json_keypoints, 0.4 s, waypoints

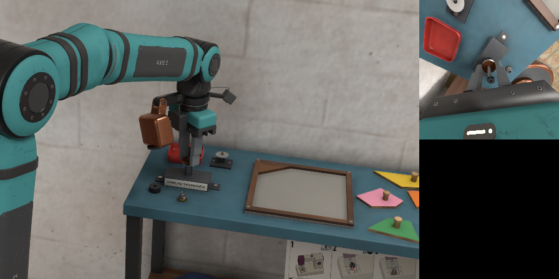R 540 -391 68, 0 0 -100, -89 -46 0, 28. Camera -778 -137 787, 87 -20 -45, -18 -98 7
{"arm": {"points": [540.3, -391.0, 188.3, 561.3, -379.8, 68.2, 518.6, -402.1, 68.3]}}

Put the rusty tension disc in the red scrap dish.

{"arm": {"points": [543.6, -391.1, 240.6, 552.9, -386.2, 120.5, 533.8, -396.2, 120.6]}}
